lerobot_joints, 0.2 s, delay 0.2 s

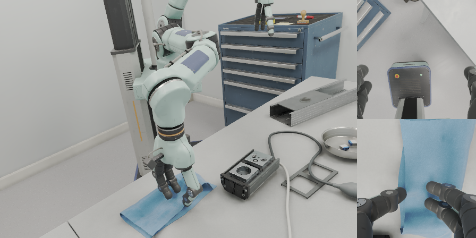R joints 66 68 -93 47 46 109 79, 58 -937 797, -4 4 -100, -66 75 5, 30, tips 0 -28 177, 15 25 178, -15 25 178. L joints -48 41 -12 83 -32 82 108, 522 -105 1027, 0 0 -100, 0 -100 0, 152, tips 0 92 177, 15 -91 178, -15 -91 178. Torso joints 454. Camera 109 -1501 1273, -4 90 -43, 99 -2 -13
{"right_j1.pos": 65.5, "right_j2.pos": 68.4, "right_j3.pos": -93.2, "right_j4.pos": 47.4, "right_j5.pos": 46.4, "right_j6.pos": 109.1, "right_j7.pos": 78.8, "right_grip.pos": 20, "right_thumb_x.pos": 0.0, "right_thumb_y.pos": -28.0, "right_thumb_z.pos": 176.7, "right_index_x.pos": 15.2, "right_index_y.pos": 25.1, "right_index_z.pos": 178.3, "right_middle_x.pos": -15.2, "right_middle_y.pos": 24.8, "right_middle_z.pos": 178.0, "left_j1.pos": -48.2, "left_j2.pos": 41.1, "left_j3.pos": -12.3, "left_j4.pos": 83.0, "left_j5.pos": -31.7, "left_j6.pos": 82.1, "left_j7.pos": 108.2, "left_grip.pos": 100, "left_thumb_x.pos": 0.0, "left_thumb_y.pos": 92.1, "left_thumb_z.pos": 176.6, "left_index_x.pos": 15.2, "left_index_y.pos": -90.6, "left_index_z.pos": 178.0, "left_middle_x.pos": -15.2, "left_middle_y.pos": -90.6, "left_middle_z.pos": 178.0, "t1.pos": 453.7}

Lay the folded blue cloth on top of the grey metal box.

{"right_j1.pos": 66.8, "right_j2.pos": 67.5, "right_j3.pos": -93.2, "right_j4.pos": 43.6, "right_j5.pos": 45.3, "right_j6.pos": 110.9, "right_j7.pos": 80.4, "right_grip.pos": 25, "right_thumb_x.pos": 0.0, "right_thumb_y.pos": -31.2, "right_thumb_z.pos": 176.5, "right_index_x.pos": 15.2, "right_index_y.pos": 29.1, "right_index_z.pos": 178.3, "right_middle_x.pos": -15.2, "right_middle_y.pos": 29.9, "right_middle_z.pos": 177.8, "left_j1.pos": -48.2, "left_j2.pos": 41.1, "left_j3.pos": -12.3, "left_j4.pos": 83.0, "left_j5.pos": -31.7, "left_j6.pos": 82.0, "left_j7.pos": 108.2, "left_grip.pos": 100, "left_thumb_x.pos": 0.0, "left_thumb_y.pos": 92.1, "left_thumb_z.pos": 176.6, "left_index_x.pos": 15.2, "left_index_y.pos": -90.6, "left_index_z.pos": 178.0, "left_middle_x.pos": -15.2, "left_middle_y.pos": -90.6, "left_middle_z.pos": 178.0, "t1.pos": 453.8}
